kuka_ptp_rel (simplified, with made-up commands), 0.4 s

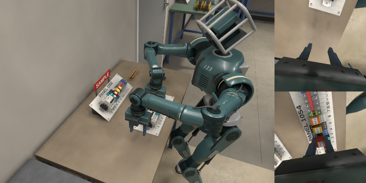R joints 91 11 -88 100 -88 93 28, 382 29 101, 0 -1 -100, -87 49 0, 27. L joints 108 46 -106 88 -78 88 -80, 510 262 142, -1 0 -100, -87 49 1, 55. Torso joints 398. Base. Camera 613 958 915, -11 -79 -61, -99 13 1

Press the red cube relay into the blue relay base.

R: PTP_REL {A1 -0.21, A2 -0.18, A3 -0.38, A4 -0.23, A5 -0.22, A6 -0.05, A7 -0.41}
R: GRIP(15.9)
